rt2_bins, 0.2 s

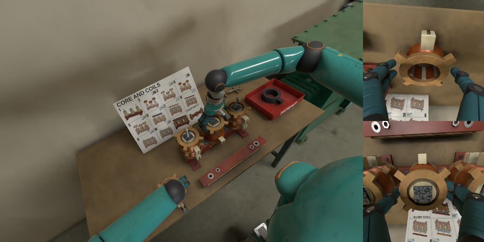R 508 -6 175, 8 -1 -100, -1 100 -1, 89, tips 0 -55 146, 12 50 147, -12 52 147. L 409 290 48, 37 1 -93, 0 100 1, 111, tips 0 65 145, 12 -63 147, -12 -64 147. Base. Camera 153 271 755, 60 -22 -77, -52 -84 -16

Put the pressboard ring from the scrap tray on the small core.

0 128 128 112 128 128 128 105 128 128 128 128 128 128 128 128 128 128 128 114 128 128 128 30 128 128 128 128 128 128 128 128 128 128 128 128
